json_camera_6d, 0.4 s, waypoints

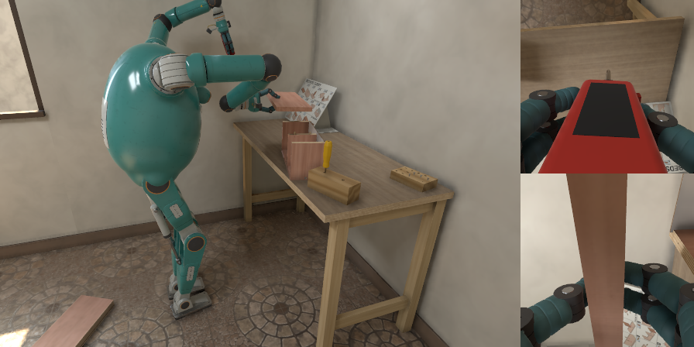R 77 -334 1463, 93 -14 33, -1 92 40, 11, tips 0 -14 144, 12 14 146, -12 14 146. L -160 -645 1670, 26 81 53, -22 -49 85, 35, tips 0 26 144, 12 -26 146, -12 -26 146. Base. Camera 1325, 1 -91 -41
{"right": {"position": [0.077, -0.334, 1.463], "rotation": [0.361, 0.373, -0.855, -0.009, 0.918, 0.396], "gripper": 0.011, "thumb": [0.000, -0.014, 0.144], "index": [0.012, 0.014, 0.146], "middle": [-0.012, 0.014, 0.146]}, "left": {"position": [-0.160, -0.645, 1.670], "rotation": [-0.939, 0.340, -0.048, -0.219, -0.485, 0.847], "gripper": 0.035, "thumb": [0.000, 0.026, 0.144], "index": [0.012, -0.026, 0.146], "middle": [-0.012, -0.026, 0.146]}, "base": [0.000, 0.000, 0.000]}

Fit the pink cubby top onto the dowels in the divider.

{"right": {"position": [0.076, -0.335, 1.462], "rotation": [0.361, 0.372, -0.855, 0.000, 0.917, 0.399], "gripper": 0.000, "thumb": [0.000, 0.026, 0.115], "index": [0.012, -0.023, 0.124], "middle": [-0.012, -0.022, 0.125]}, "left": {"position": [-0.161, -0.646, 1.670], "rotation": [-0.939, 0.341, -0.047, -0.219, -0.485, 0.847], "gripper": 0.020, "thumb": [0.000, -0.019, 0.117], "index": [0.012, 0.012, 0.129], "middle": [-0.012, 0.012, 0.129]}, "base": [-0.001, -0.028, -0.127]}
